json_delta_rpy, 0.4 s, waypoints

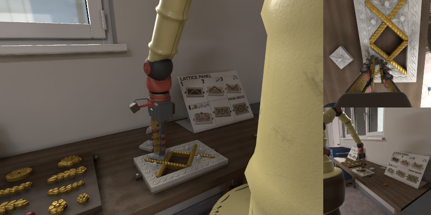R 461 86 862, 10 -1 -99, -99 -4 -10, 10. Base. Camera -51 256 1160, 91 -32 -27, -35 -94 -5

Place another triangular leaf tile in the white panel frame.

{"arm": {"position": {"x": -3.0, "y": 0.2, "z": -4.4}, "rotation": {"roll": 0.0, "pitch": 1.7, "yaw": 0.0}, "grip": 0.00}, "base": {"forward": 0.1, "left": 0.5, "turn_left": 0.0}}
